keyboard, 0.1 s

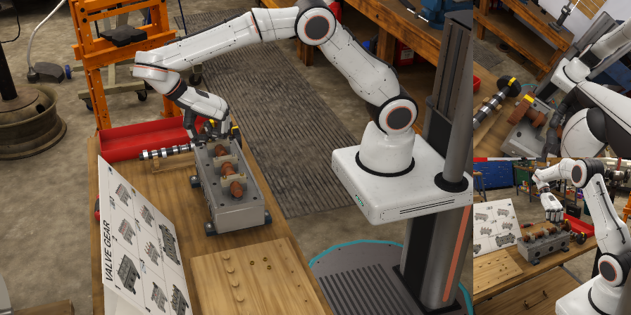R -116 807 1273, -1 100 -2, 98 1 22, 0, tips 24 53 154, 26 78 156, 9 62 102, -14 57 90, -30 56 82. Base. Camera 958, -3 56 83, 100 5 0

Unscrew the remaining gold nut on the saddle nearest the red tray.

> d1 q11 index 0 -1 0 middle 0 0 -1 little 0 0 -1
